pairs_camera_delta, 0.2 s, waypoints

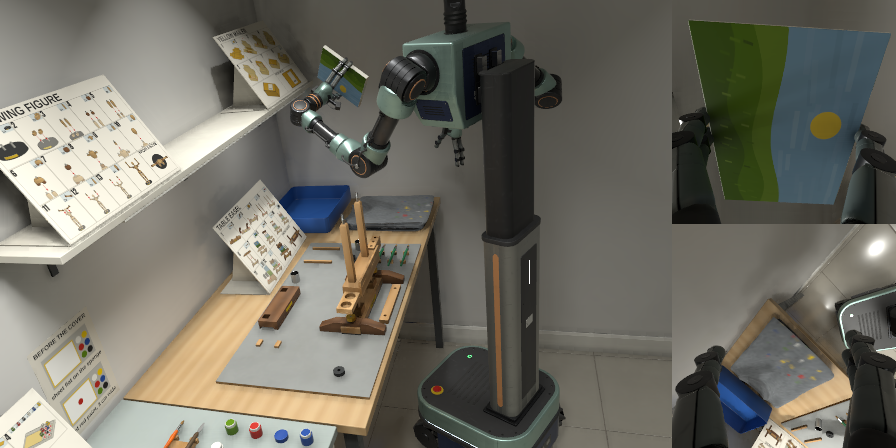R 452 -284 2223, -2 78 63, 48 56 -68, 126, tips 0 -76 145, 12 74 147, -12 74 147. L 29 -523 1990, 64 -62 45, -15 48 86, 126, tips 0 82 141, 12 -82 142, -12 -82 141. Base. Camera 992, -15 -89 -42

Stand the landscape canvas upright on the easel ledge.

R: position x=+0 y=+0 z=+1 grip=-1 thumb thumb_x=+0 thumb_y=+0 thumb_z=+0 index index_x=+0 index_y=-1 index_z=+0 middle middle_x=+0 middle_y=-1 middle_z=+0 | L: position x=+0 y=+0 z=+2 rotation rx=+0.0 ry=-0.1 rz=+0.1 thumb thumb_x=+0 thumb_y=-23 thumb_z=+8 index index_x=+0 index_y=+21 index_z=+8 middle middle_x=+0 middle_y=+17 middle_z=+7 | base forward=-6 left=+4 turn_left=+0.4
